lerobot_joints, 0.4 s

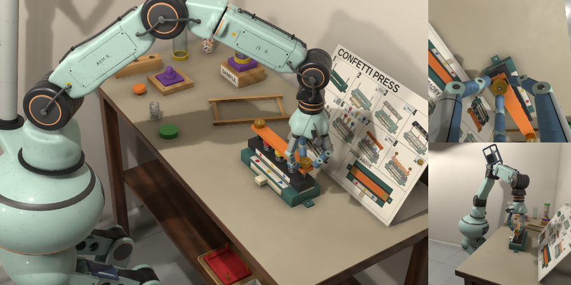R joints 41 35 71 8 66 -168, 439 -392 904, 0 0 -100, -55 83 0, 37, tips 0 -27 147, 23 13 147, -23 14 147. Torso joints 174. Camera -411 -1371 1895, 42 69 -59, 86 -52 0
{"j1.pos": 41.4, "j2.pos": 35.5, "j3.pos": 70.6, "j4.pos": 7.6, "j5.pos": 65.8, "j6.pos": -167.7, "grip.pos": 26, "thumb_x.pos": 0.0, "thumb_y.pos": -26.8, "thumb_z.pos": 146.7, "index_x.pos": 23.4, "index_y.pos": 13.4, "index_z.pos": 146.9, "middle_x.pos": -22.8, "middle_y.pos": 13.6, "middle_z.pos": 147.0, "t1.pos": 173.9}

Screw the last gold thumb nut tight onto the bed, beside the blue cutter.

{"j1.pos": 41.4, "j2.pos": 35.5, "j3.pos": 70.6, "j4.pos": 7.6, "j5.pos": 65.8, "j6.pos": -168.1, "grip.pos": 19, "thumb_x.pos": 0.0, "thumb_y.pos": -21.8, "thumb_z.pos": 146.7, "index_x.pos": 18.3, "index_y.pos": 10.4, "index_z.pos": 146.9, "middle_x.pos": -17.8, "middle_y.pos": 10.6, "middle_z.pos": 147.0, "t1.pos": 173.9}
